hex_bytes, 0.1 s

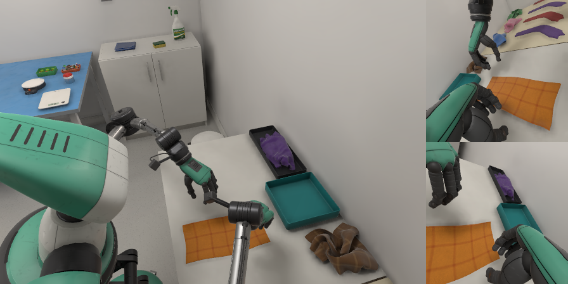R 67 699 462, -8 100 -2, 50 6 87, 32, tips 15 24 124, 21 70 126, 4 70 125, -13 71 122, -28 73 109. L -81 701 584, 0 99 -11, -88 5 47, 32, tips 15 -24 124, 21 -70 125, 4 -70 125, -13 -71 122, -27 -72 109. Base. Camera 802, -3 63 78, 100 5 0

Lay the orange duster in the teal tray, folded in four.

7D375A7F37D48238B9ABE8008008008008008008008008008008008008008008007DE7C57DB7DA80B728ABA800800800800800800800800800800800800800800800800800800
